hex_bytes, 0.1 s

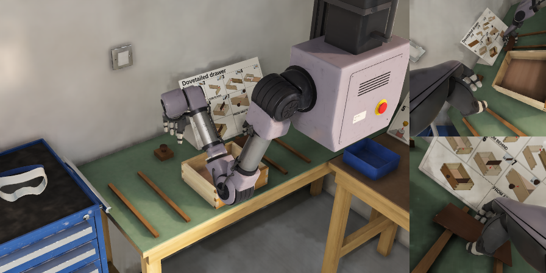R 215 1260 1911, -6 100 -3, -63 -2 78, 56, tips 15 11 124, 24 82 125, 5 83 125, -14 81 122, -36 85 109. L -79 1008 1524, 0 100 0, 3 0 -100, 34, tips 15 -22 124, 23 -71 125, 5 -71 125, -13 -72 122, -33 -72 110. Base. Camera 1281, 0 55 83, 100 -1 0

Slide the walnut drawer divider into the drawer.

80080080080080080097F7F580C7F58017EE8018007F48008008008008067E2801800800800800800800A40800800800800800800800800800800800800800800800800800800
